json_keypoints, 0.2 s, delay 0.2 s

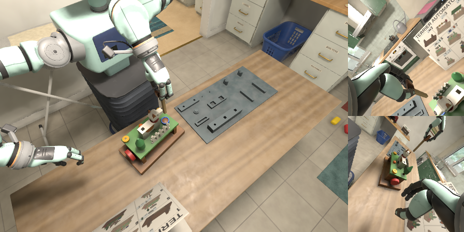R 428 -393 189, 0 0 -100, 53 85 0, 29, tips 12 18 104, 20 60 105, 5 60 105. L 503 -94 312, 1 2 -100, -100 1 -1, 9, tips 13 -27 104, 20 -48 105, 5 -49 105. Base. Camera 767 -285 699, -40 37 -84, 69 73 -1
{"right": {"points": [428.7, -392.9, 309.1, 415.3, -413.5, 189.1, 441.3, -371.6, 189.1], "thumb": [12.2, 18.2, 104.3], "index": [20.3, 60.3, 105.5], "middle": [5.0, 60.0, 105.3]}, "left": {"points": [501.9, -96.4, 431.8, 488.0, -93.4, 311.8, 517.3, -93.6, 312.0], "thumb": [12.7, -26.5, 104.0], "index": [19.9, -48.3, 105.5], "middle": [5.1, -48.6, 104.9]}, "base": [0.0, 0.0, 0.000]}

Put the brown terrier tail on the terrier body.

{"right": {"points": [428.5, -393.4, 309.0, 415.2, -413.9, 189.0, 441.2, -372.0, 189.1], "thumb": [12.2, 18.0, 104.3], "index": [20.3, 60.3, 105.4]}, "left": {"points": [469.9, -167.3, 412.2, 461.4, -166.4, 292.0, 481.4, -165.9, 292.3], "thumb": [13.9, -39.1, 100.0], "index": [18.5, -41.2, 103.0], "middle": [4.8, -42.8, 102.2]}, "base": [0.1, 0.0, 0.000]}
